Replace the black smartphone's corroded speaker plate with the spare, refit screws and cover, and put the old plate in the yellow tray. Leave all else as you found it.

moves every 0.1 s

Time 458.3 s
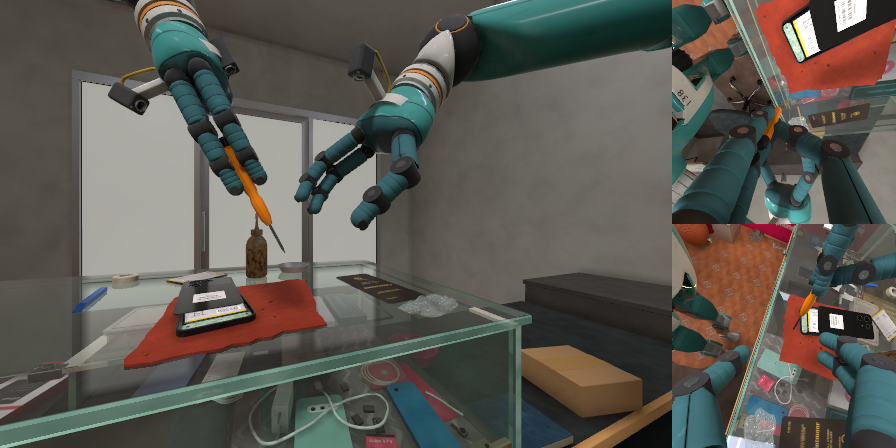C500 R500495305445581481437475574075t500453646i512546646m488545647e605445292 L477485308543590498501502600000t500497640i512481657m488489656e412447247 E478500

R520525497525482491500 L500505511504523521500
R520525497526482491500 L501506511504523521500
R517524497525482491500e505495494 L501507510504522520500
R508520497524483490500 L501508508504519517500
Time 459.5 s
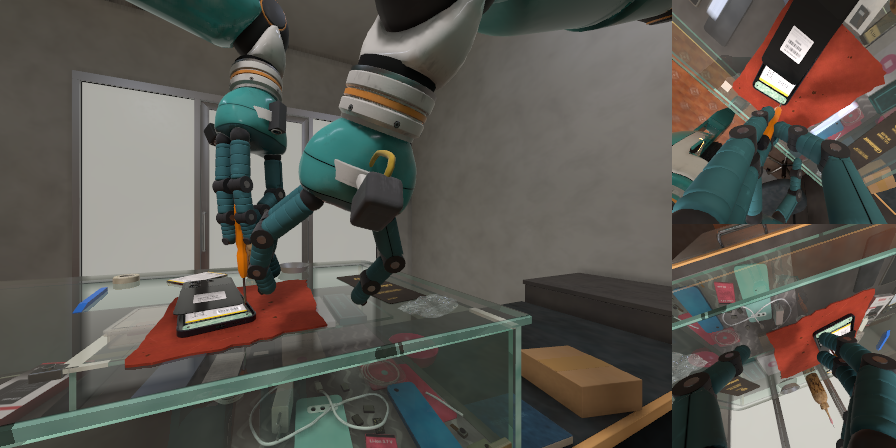C500 R494514302468584544406477476075t500453646i512546646m488545647e580438300 L476498315499600496546504589000t500497640i512481657m488489656e433447257 E478500

R475505497521486493500e453495505
R474505498521485493500e453496502
R476504498519486493500
R486503498511492496500 L500501500
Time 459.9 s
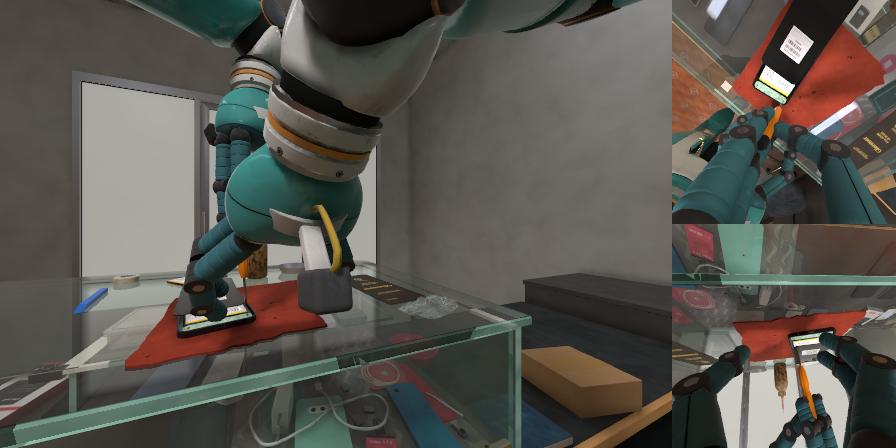C500 R483516302464571560413497451075t500453646i512546646m488545647e560437301 L476498315499600496546504589000t500497640i512481657m488489656e433447257 E478500

R496501499504498499500
R501500500501500500500
hold
hold
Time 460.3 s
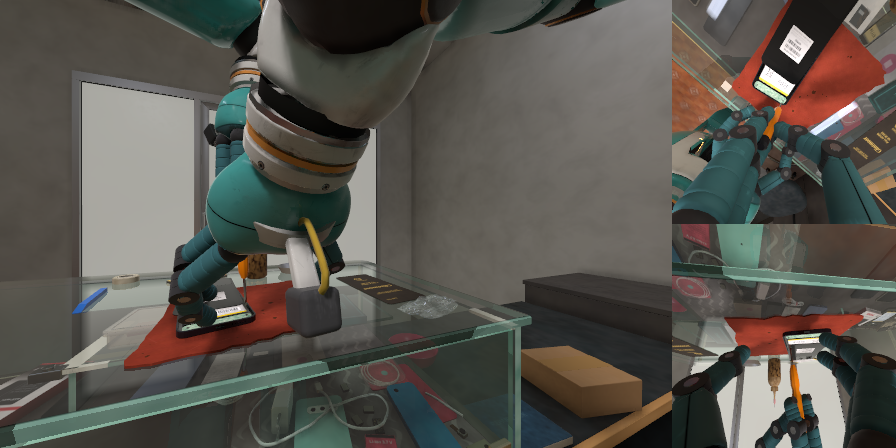C500 R482516301463569562414500449075t500453646i512546646m488545647e558437301 L476498315499600496546504589000t500497640i512481657m488489656e433447257 E478500

hold
L501500499500523500500
L503500498500545500500
L503501497500553499500
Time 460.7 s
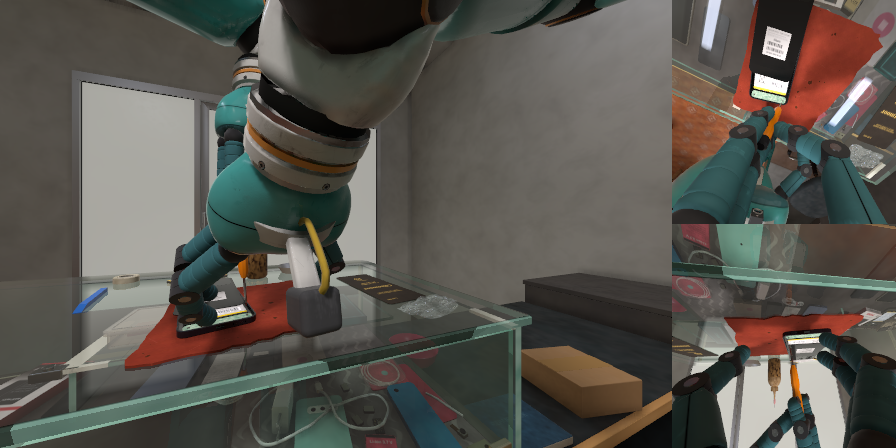C500 R482516301463569562414500449075t500453646i512546646m488545647e558437301 L477498314497600497579504561000t500497640i512481657m488489656e433448257 E478500

L502500497500553499500
L500500497500553500500
L500500496500554500500e495501499
L500500496499553500500e494501499
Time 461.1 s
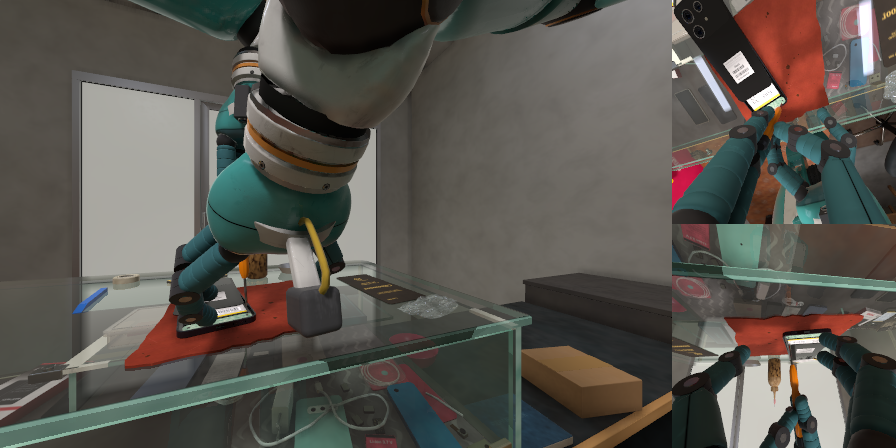C500 R482516301463569562414500449075t500453646i512546646m488545647e558437301 L477498313496600500599504486000t500497640i512481657m488489656e430449257 E478500

L499500497499553500500e493503499
L498501497499554499500
L498499497500553499500
L497500498500553500500
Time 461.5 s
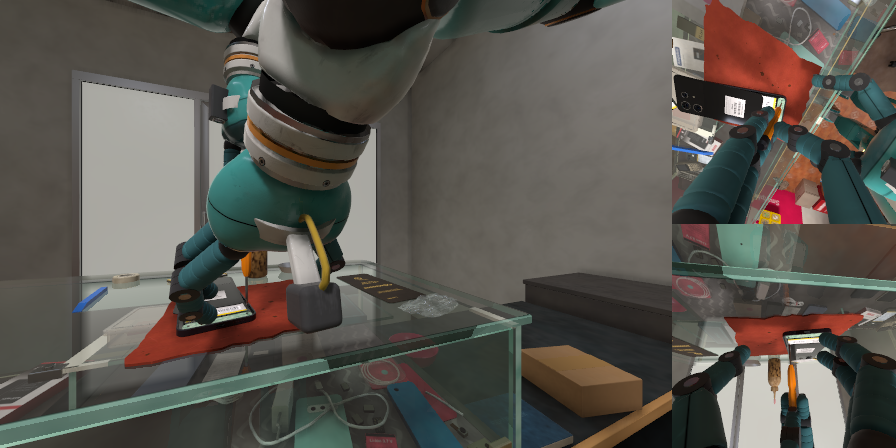C500 R482515301463569562414500449075t500453646i512546646m488545647e558437301 L477498311497600503558504419000t500497640i512481657m488489656e427451257 E478500

L497501499500553500500
L496501500499554500500
L497500500499554500500
L497500500499554500500
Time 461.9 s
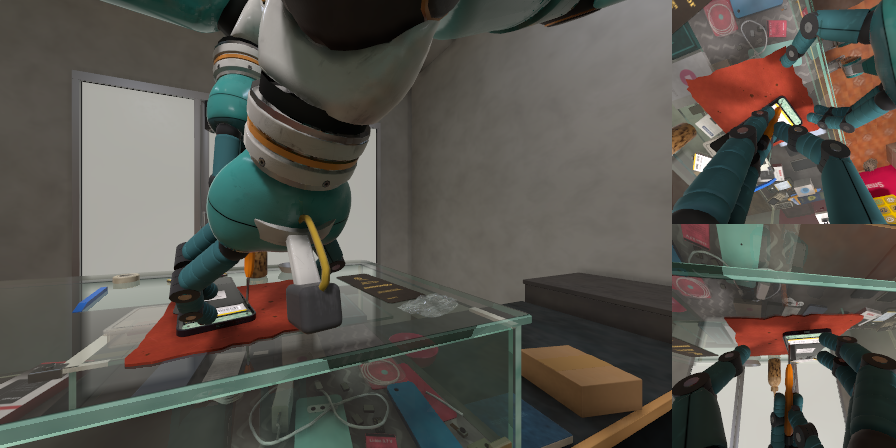C500 R482515301463569562414500449075t500453646i512546646m488545647e558437301 L475498311500600504481504402000t500497640i512481657m488489656e424454257 E478500

L497500501500550499500
L498501501500531499500
L499502500
L500501500500502501500
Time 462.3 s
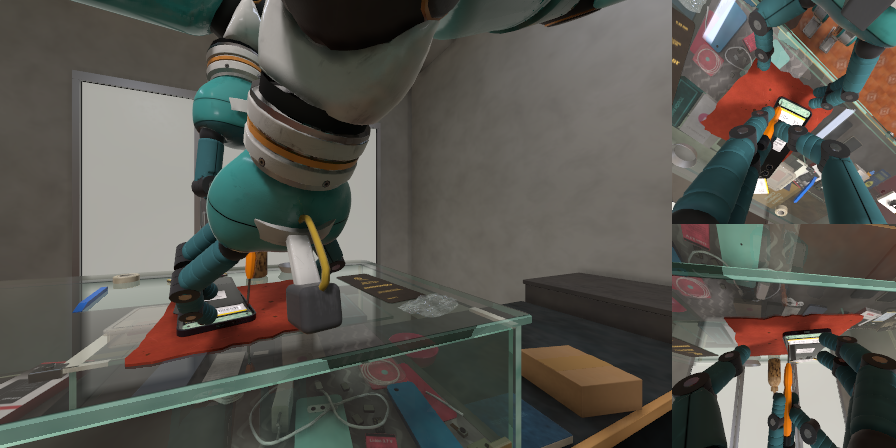C500 R482515301463569562414500449075t500453646i512546646m488545647e558437301 L475499312502600504447504416000t500497640i512481657m488489656e423456257 E478500

hold
hold
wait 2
L500502500
L500504500
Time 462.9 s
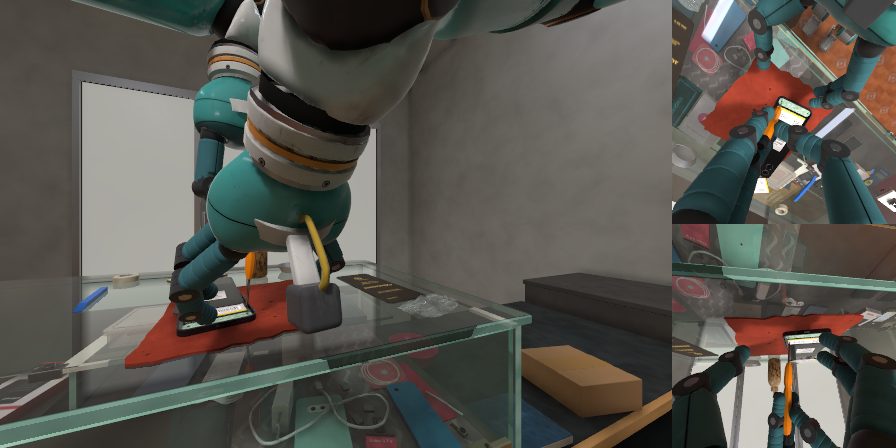C500 R482515301463569562414500449075t500453646i512546646m488545647e558437301 L475499312501600504446504416000t500497640i512481657m488489656e423456257 E478500

L500504500
L500503500
L500502500
L500502500
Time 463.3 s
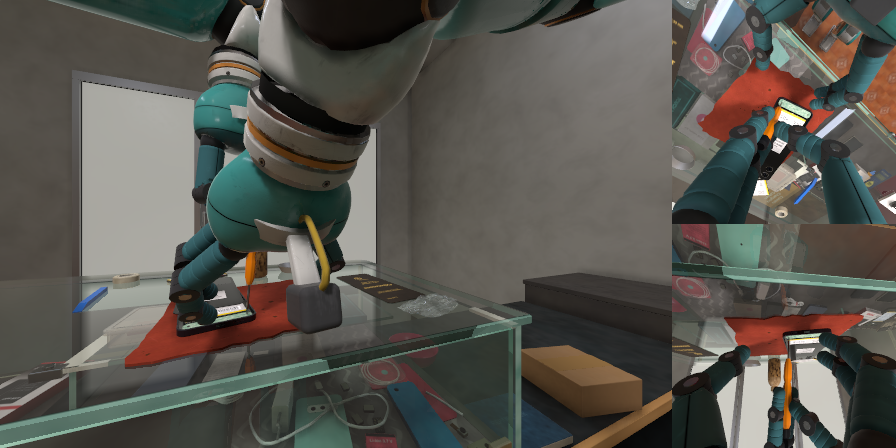C500 R482515301463569562414500449075t500453646i512546646m488545647e558437301 L475500312501600504446504416000t500497640i512481657m488489656e423457257 E478500

L500502500
L500502500
hold
L500502499500497500500
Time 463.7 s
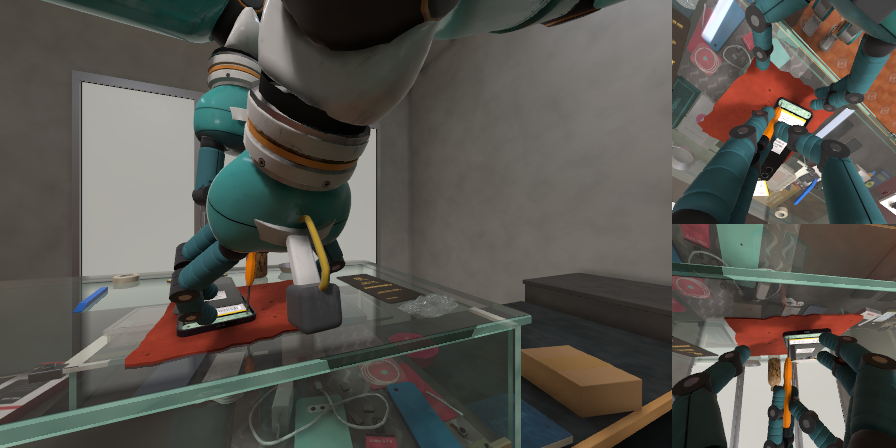C500 R482515301463569562414500449075t500453646i512546646m488545647e558437301 L475501312501600504447504415000t500497639i512481657m488489655e422457257 E478500

L501502499500481500500
L502502499500464500500
L503501499500456500500t500505502
L503501499500454500500t500506501e505492499
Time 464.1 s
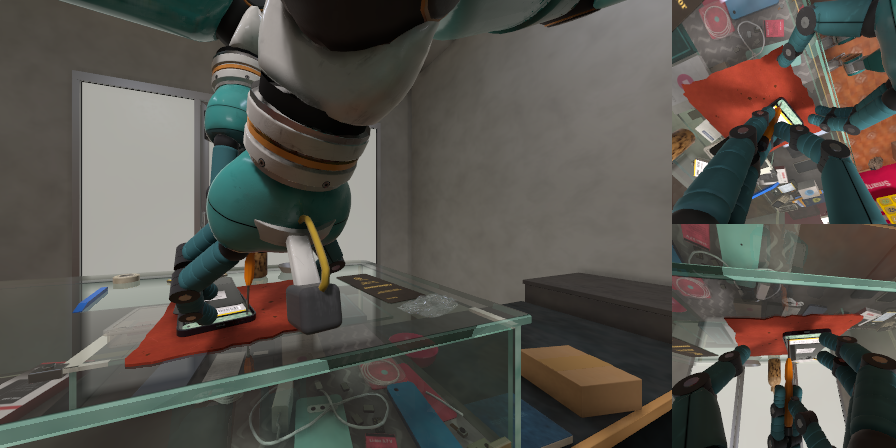C500 R482515301463569562414500449075t500453646i512546646m488545647e558437301 L475501311499600504496504400000t500499640i512483657m488489655e423456257 E478500

L503501500500454500500t500508500
L504501500500453500500t500508500i500502500
L504501501500453500500t500505499i500498500
L503499502501455501500t500494496i500502500
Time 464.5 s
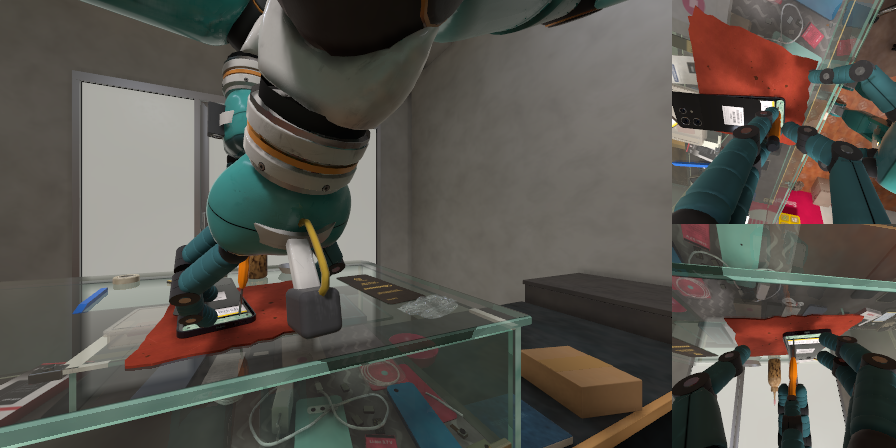C500 R482516301463569562414500449075t500453646i512546646m488545647e558437301 L477502311497600502561504421001t500507640i512485656m488491655e426454257 E478500

L502499503501455501500t500494500
R500500500 L502500503500455500500i500503499
L502500503500455500500t500494502
L501500503500455500500t500492500m500502500
